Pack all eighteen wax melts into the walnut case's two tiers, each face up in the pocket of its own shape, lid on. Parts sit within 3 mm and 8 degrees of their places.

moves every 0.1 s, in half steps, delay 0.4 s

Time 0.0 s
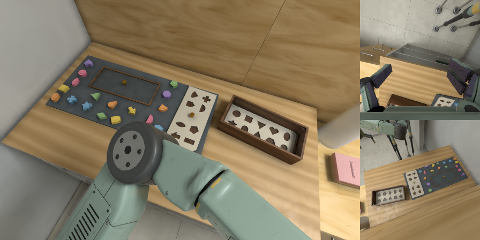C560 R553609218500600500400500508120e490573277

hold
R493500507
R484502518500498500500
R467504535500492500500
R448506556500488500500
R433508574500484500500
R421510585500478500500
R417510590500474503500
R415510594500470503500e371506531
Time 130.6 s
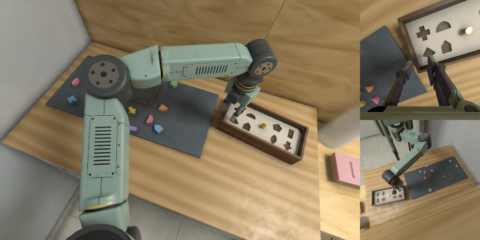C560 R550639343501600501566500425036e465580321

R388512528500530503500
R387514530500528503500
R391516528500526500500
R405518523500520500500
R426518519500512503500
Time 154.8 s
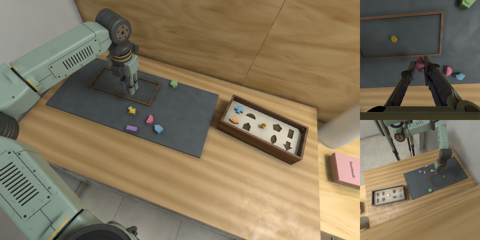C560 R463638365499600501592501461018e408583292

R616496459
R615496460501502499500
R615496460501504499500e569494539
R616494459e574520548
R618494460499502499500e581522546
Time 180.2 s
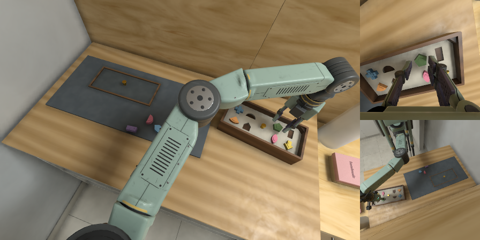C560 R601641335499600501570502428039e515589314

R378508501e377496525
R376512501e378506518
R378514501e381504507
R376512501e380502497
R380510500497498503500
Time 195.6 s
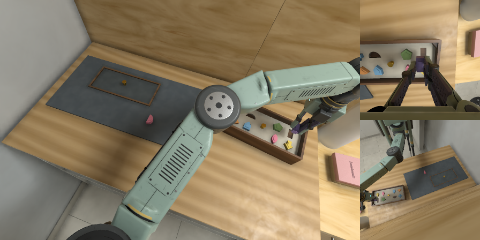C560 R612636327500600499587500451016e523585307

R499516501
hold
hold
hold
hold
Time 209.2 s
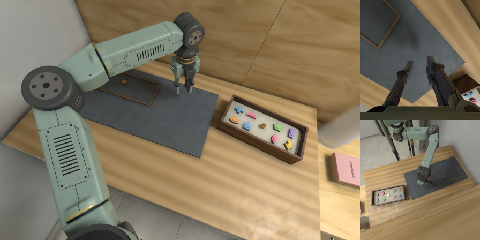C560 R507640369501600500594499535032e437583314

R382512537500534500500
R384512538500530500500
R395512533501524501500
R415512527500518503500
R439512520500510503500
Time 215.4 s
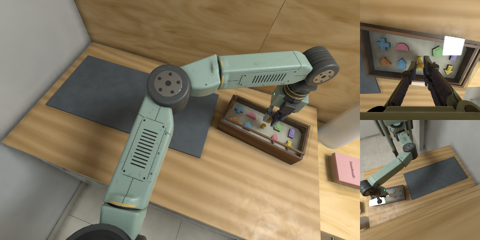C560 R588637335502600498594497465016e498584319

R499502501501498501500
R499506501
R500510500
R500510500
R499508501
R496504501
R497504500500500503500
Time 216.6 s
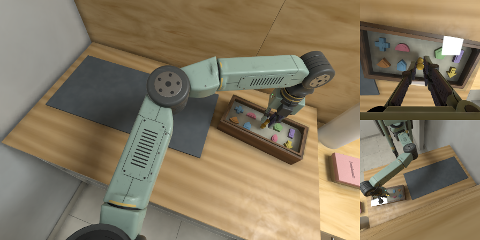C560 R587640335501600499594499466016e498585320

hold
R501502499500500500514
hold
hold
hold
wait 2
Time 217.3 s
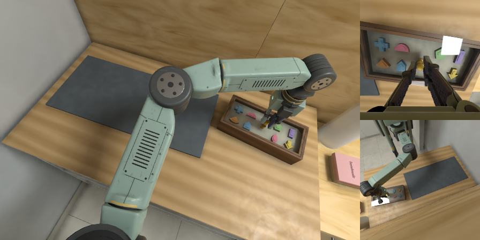C560 R587641335499600501594501466016e499585319

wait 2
R500490500500500500510
R500478500499500499530
R497458497
R490444493499500499540e493480496
R480434483500500500537e482474496
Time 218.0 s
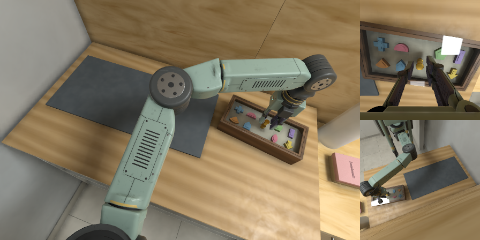C560 R588642335499600501594501466030e499585319

R468434476
R465446473
R468464473
R478482480
R486490489
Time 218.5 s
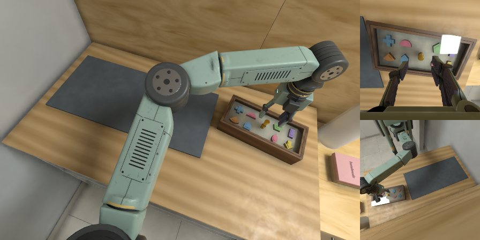C560 R586630333500600500594500466060e497580318

R493494496
hold
R500500500
hold
hold
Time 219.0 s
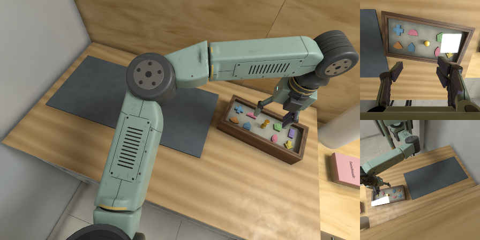C560 R578621327500600501594500466080e490575318

hold
hold
hold
hold
hold
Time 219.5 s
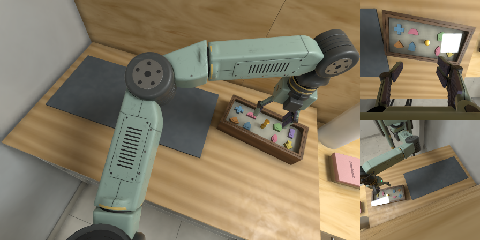C560 R578620326500600500594500466080e490574318

hold
hold
hold
hold
hold
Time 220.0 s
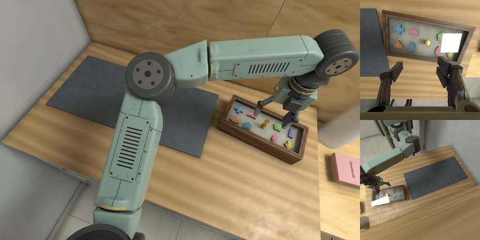C560 R578620326500600500594500466080e490574318

done
